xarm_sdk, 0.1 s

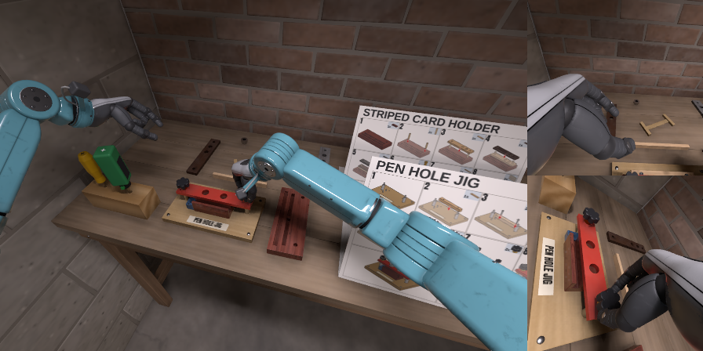R 543 49 958, -1 1 -100, 82 58 0, 15, tips 15 26 124, 16 67 125, 7 45 63. L 620 269 1112, 6 -70 -71, -100 -8 0, 25, tips 15 -19 124, 15 -75 125, 6 -43 74. Base. Head 0 45. Camera 126 0 1441, 71 0 -70, 0 -100 0
right.set_servo_cartesian([542.9, 49.4, 957.9, -179.9, -0.5, 125.1])
right.set_gripper_position(133)
right.move_thumb(15.0, 25.8, 124.1)
right.move_index(15.8, 66.9, 125.2)
right.move_middle(6.6, 44.7, 62.6)
left.set_servo_cartesian([620.5, 269.3, 1111.9, 180.0, -44.7, -85.4])
left.set_gripper_position(222)
left.move_thumb(15.0, -18.9, 124.2)
left.move_index(14.9, -74.9, 125.2)
left.move_middle(6.4, -43.1, 74.3)
base.move(0.0, 0.0, 0.0)
head.move(0.1, 44.8)

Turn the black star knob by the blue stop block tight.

right.set_servo_cartesian([543.0, 49.4, 956.9, -180.2, -0.4, 118.1])
right.set_gripper_position(11)
right.move_thumb(15.0, 27.2, 123.6)
right.move_index(15.8, 65.5, 124.7)
right.move_middle(6.6, 44.7, 62.5)
left.set_servo_cartesian([620.7, 269.2, 1111.9, 180.0, -44.7, -85.4])
left.set_gripper_position(223)
left.move_thumb(14.8, -19.1, 124.3)
left.move_index(14.8, -75.0, 125.9)
left.move_middle(6.4, -43.1, 74.5)
base.move(0.1, 0.0, 0.0)
